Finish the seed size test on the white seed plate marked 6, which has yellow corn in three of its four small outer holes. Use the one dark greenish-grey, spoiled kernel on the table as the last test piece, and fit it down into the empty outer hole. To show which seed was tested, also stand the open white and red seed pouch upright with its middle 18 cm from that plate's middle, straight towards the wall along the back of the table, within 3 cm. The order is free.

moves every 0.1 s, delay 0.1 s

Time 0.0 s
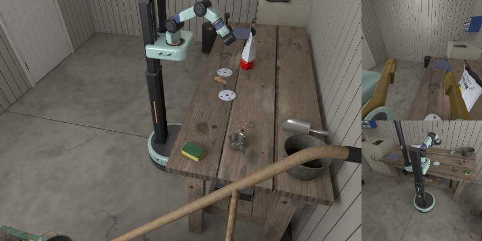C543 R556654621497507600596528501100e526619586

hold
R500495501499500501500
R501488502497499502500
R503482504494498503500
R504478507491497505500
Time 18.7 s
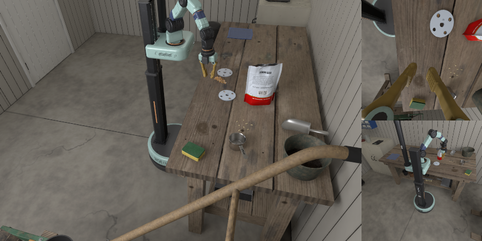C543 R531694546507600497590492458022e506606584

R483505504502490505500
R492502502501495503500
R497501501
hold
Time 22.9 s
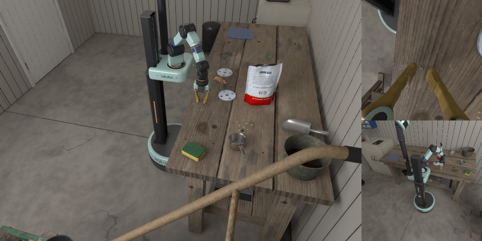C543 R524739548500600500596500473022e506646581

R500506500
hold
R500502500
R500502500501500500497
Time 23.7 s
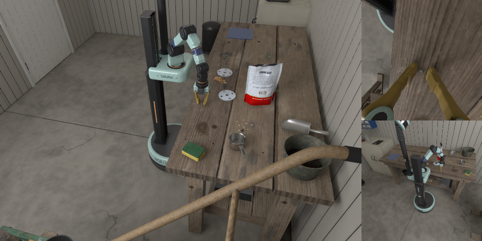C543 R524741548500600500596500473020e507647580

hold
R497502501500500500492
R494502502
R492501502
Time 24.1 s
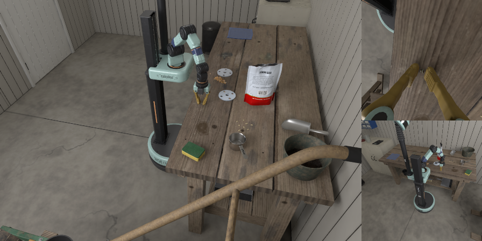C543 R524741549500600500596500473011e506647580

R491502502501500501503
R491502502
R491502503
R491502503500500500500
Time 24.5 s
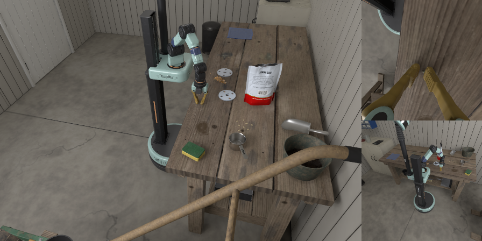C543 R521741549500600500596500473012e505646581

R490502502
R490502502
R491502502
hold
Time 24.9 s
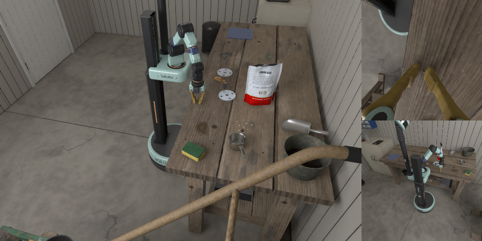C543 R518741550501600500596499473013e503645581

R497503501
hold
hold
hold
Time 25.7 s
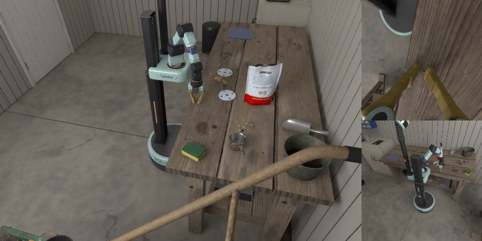C543 R517741551501600500596499473013e503644582

R490503501
R490503502
R490503502
R490503502
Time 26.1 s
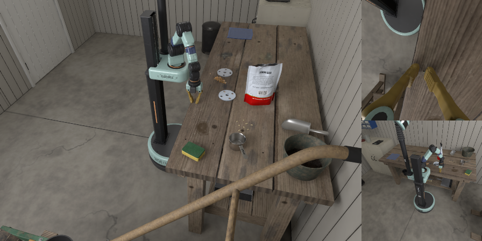C543 R514741551501600499596499473013e501644582

R490503502
R490503502
R493503502
hold
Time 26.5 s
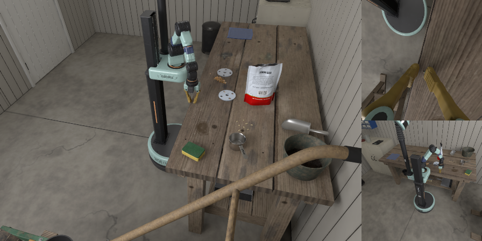C543 R511741552501600499596499473013e500643582

hold
hold
R498501501501500501518
R499499501
R499499500
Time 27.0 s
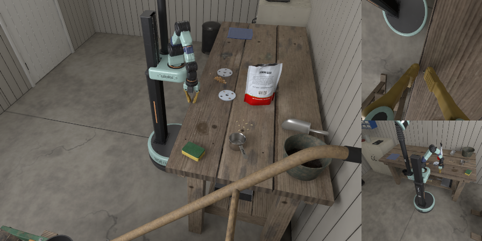C543 R510741552500600500596500473013e499643583

R500500500500500500500
R500501500499500496500
R500501500498500492500
R500502500498500490500
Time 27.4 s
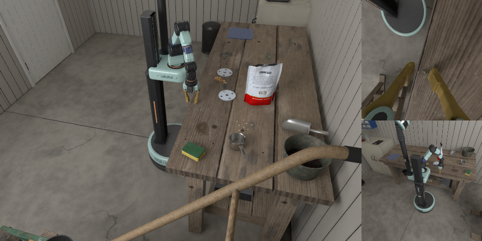C543 R510741552504600499596496473031e499642583

R500502499498500489500
R500502499497500489500
R500501499497500490500
R500501500498500491500
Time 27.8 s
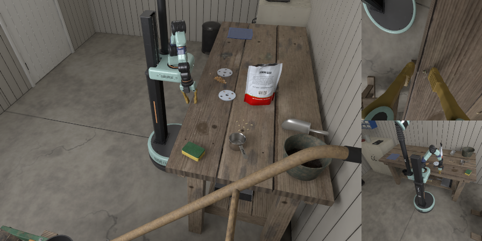C543 R510742552519598495594480474031e494642583

R500502500498500491500
R500502500498499490500
R500502499497499489500
R501502499497500488500
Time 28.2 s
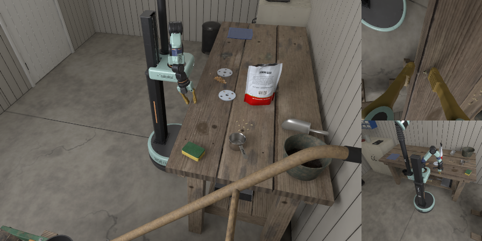C543 R510742552533594492591466475031e490642582

R501502500497500488500
R501502499497500486500
R501502499496500485500
R502503499496500484500
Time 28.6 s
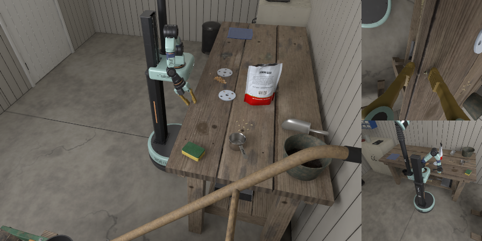C543 R511743552551585487582448477031e484645578

R502504499496500484500
R501503499496500487500
R501502499497500490496
R501501499
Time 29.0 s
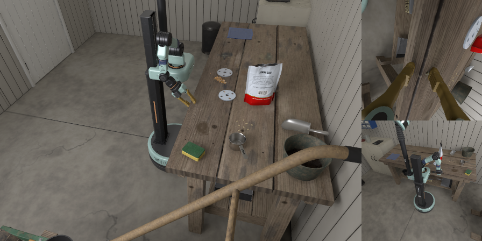C543 R511745552567572481569430481031e476652573

R502501498500500498492
R502500500
R502500501500500500490
R501499500
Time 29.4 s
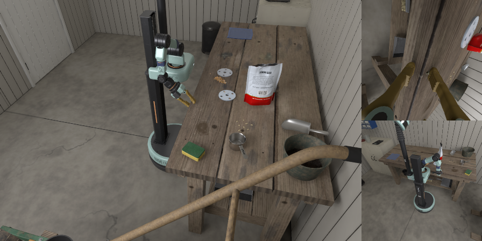C543 R511745552569569481567428482029e473654572

R501499499
R501498500
R501498502500500500490
R500498501500500500490
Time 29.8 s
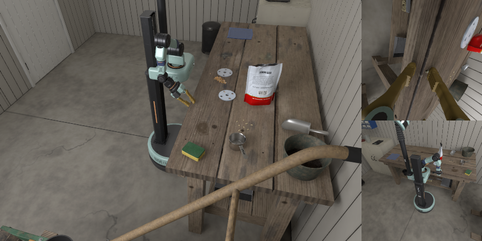C543 R511744552569570481567428482025e473654572

R500498499501500500490
R501499500501500500488
R501499502
R501499500
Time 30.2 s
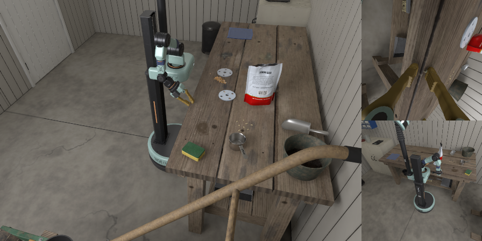C543 R510744552569570481567428482016e473653573

R501499499
hold
R502500500
hold
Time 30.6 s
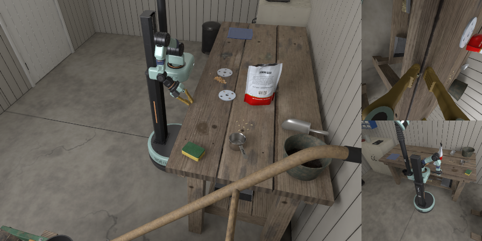C543 R510743552569570481567428481010e473653573

hold
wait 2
R502500500500500500495
R502500499
R502500500
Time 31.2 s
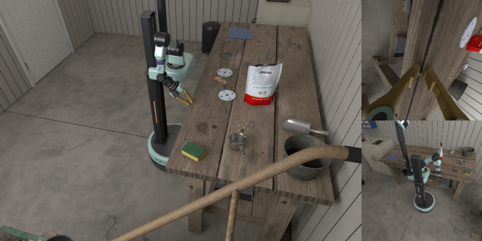C543 R510743552569570481567428481010e473652573

R502499501
R501499500
R501500498
R501500499
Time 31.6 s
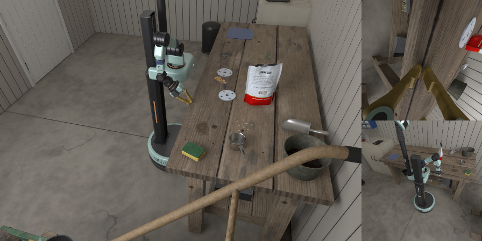C543 R509743552569569481567428482004e473652574

R501500501
R501500499
R500500497
R500499498
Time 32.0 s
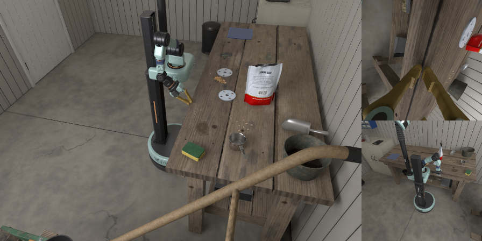C543 R509743552569570481567428482003e473652574

hold
R501497499
R501495499
R502493499500500500505
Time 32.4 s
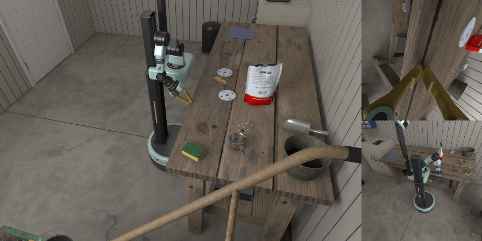C543 R509742552569570481567428481001e473652574

R504492499
R504494500
R502498500
hold
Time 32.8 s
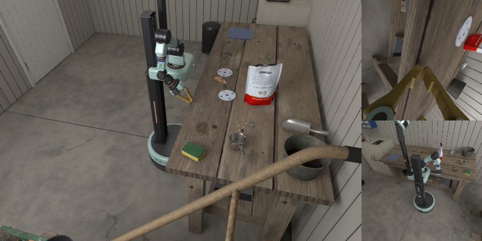C543 R510739552569570481567428481002e474649576

R500500500500500500506
R500499501501500502500
R499498501503499505507
R499497500505499509500
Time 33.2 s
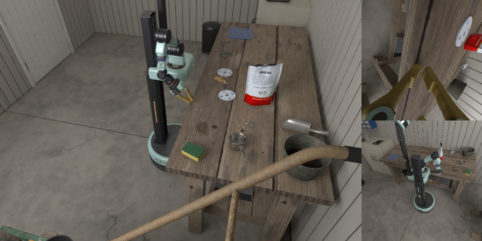C543 R510739552568571482569430481010e475649576

R498496500506498512509
R497496500507498514500
R496495500508498515510
R495495499508498516500
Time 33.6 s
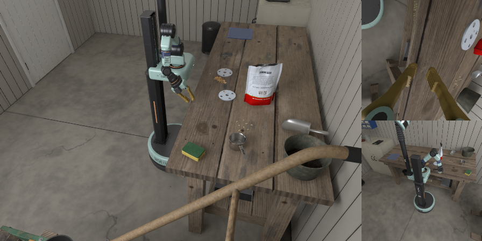C543 R509738552554583492580445476026e481644580

R494496498508499516509
R493496498508499516500
R492496498508498516510
R491497498508498516500
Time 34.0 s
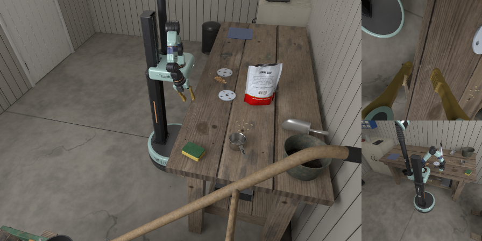C543 R506735551534594504591468473045e487642582

R490497497508499515507
R490497497507499514500
R491498497506499513503
R493498498505499510500
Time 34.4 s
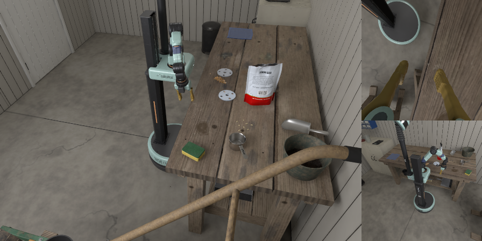C543 R502734550513598516596491473060e491643580

R495499498503499506500
hold
R499500500500500501500
hold
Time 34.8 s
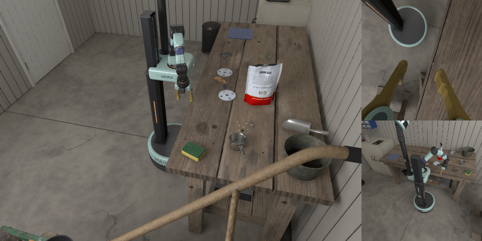C543 R500734550506598520596500474060e493645578

hold
R492500497500500500497
R483500494500499500493
R479501493500494499500
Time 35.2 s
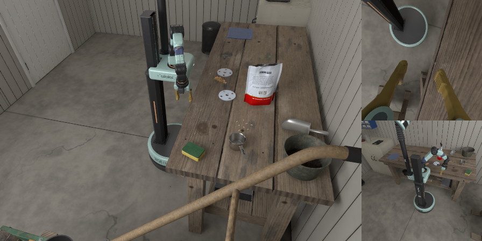C543 R498734549505598520596500474060e492645578

R479503493499488499490
R480504492498483499500
R481504493497481499500
R482505494497481499500
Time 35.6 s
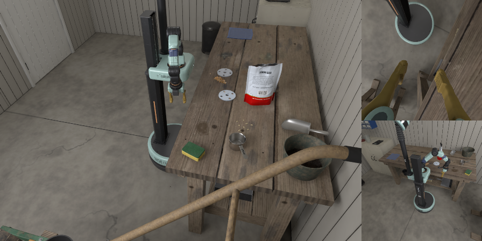C543 R489735546504598519600498492060e488647576

R482507494497481499500
R483508494497481499491
R484508494497481499490
R485510494497481499500
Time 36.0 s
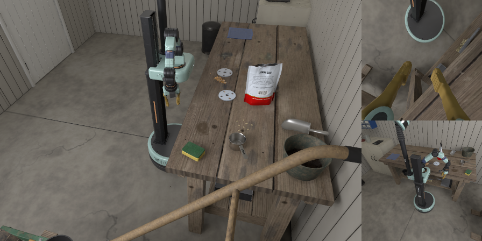C543 R482738544501599515598496521041e485648575

R486511495497480499497
R487512495498480499500
R488513495498481499497
R488514495497481498500
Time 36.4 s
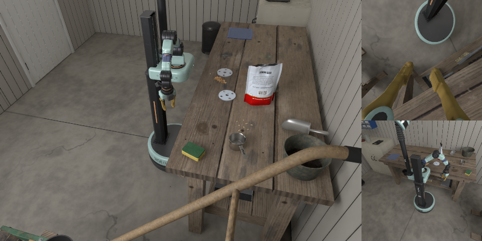C543 R476743542499599512588495548034e483650573

R489515496497481498497
R490516497497481499500
R491517496497481499497
R491518496497481499500
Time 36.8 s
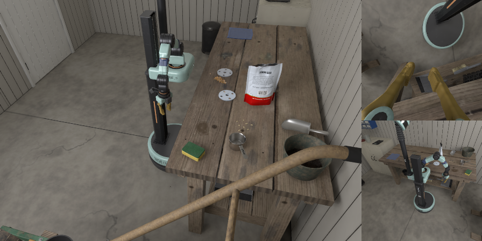C543 R471750541498600508571496571028e480653571

R492519497497481499496
R493520497497481499500
R494521497497481499500
R495521498497482499500
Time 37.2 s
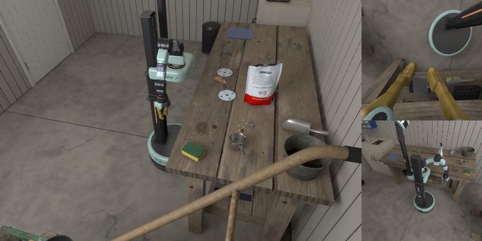C543 R468758539499600503548498588024e477658568

R496519499498484499497
R497515499499488499500
R498510499499492499500
hold
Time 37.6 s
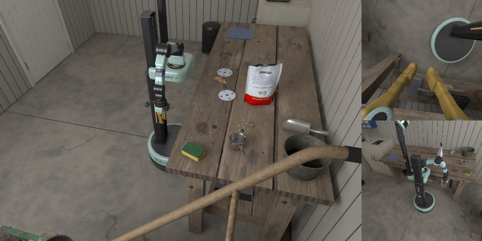C543 R466766539500600501528499596021e474664565

R500501500
hold
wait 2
R500503500
R500507500e500506500
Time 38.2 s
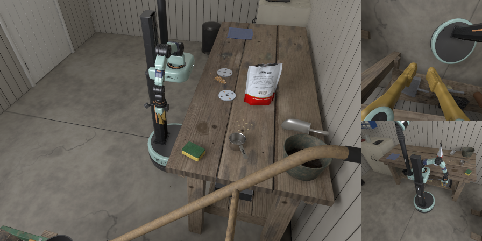C543 R466766539500600500527500596021e474665565

R500510500e500510501
R500512500e501513501
R500515500e500515501
R500519500e500519500
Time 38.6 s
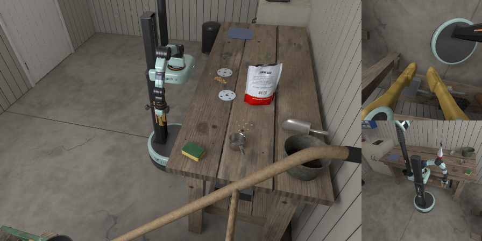C543 R466770539500600500527500596021e474669565

R500522500e500521500
R500525500e500524499
R500526500e500525499
R500526500e500524499
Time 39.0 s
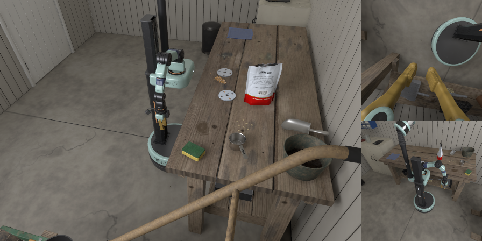C543 R466780539500600500527500596021e474678565

R500521500e500520500
R500519500e500518500
R500518500e500518500
R500518500e500518501
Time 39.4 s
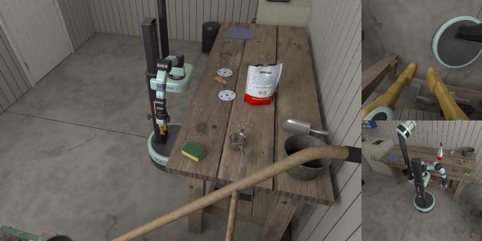C543 R466789539500600500527500596021e474687564

R500519500e501519501
R500521500e500521500
R500520500e500520500
R500519500e500519500
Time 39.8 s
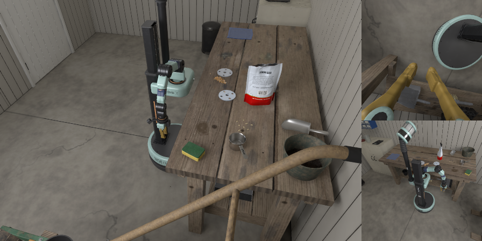C543 R466798539500600500527500596021e474696564

R500519500e500519500
R500520500e500520500
R500520500e500520500
R500520500e500519500
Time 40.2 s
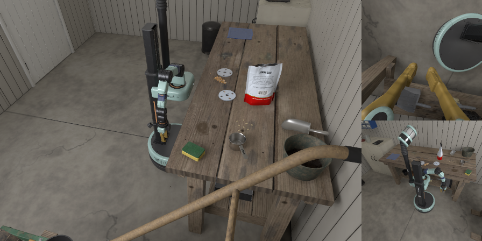C543 R466806539500600500527500596021e474704564

R500518500e500518500
R500518500e500518500
R500517500e501518501
R500520500e500520500
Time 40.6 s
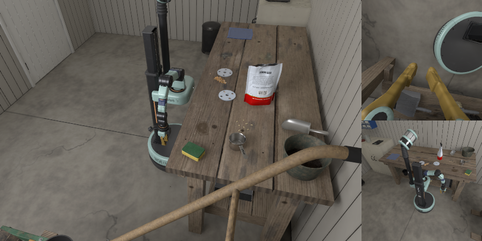C543 R466814539500600500527500596021e474712564

R500519500e500519500
R500519500e500519500
R500519500e500519500
R500520500e500520500
